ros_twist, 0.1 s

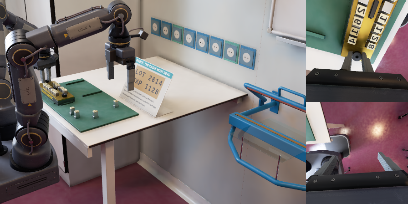R 294 -421 338, 0 0 -100, 0 -100 0, 110. L 369 422 57, 0 0 -100, -98 -21 0, 23. Base. Camera -364 -1476 818, 55 73 -41, 80 -60 1

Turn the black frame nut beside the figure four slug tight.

right_twist: {linear: {x: 0.000, y: 0.000, z: 0.000}, angular: {x: 0.00, y: 0.00, z: 0.00}}
right_gripper: {position: 0.110}
left_twist: {linear: {x: 0.000, y: 0.000, z: 0.000}, angular: {x: 0.00, y: 0.00, z: -2.24}}
left_gripper: {position: 0.015}
cmd_vel: {linear: {x: 0.000, y: 0.000}, angular: {z: 0.00}}
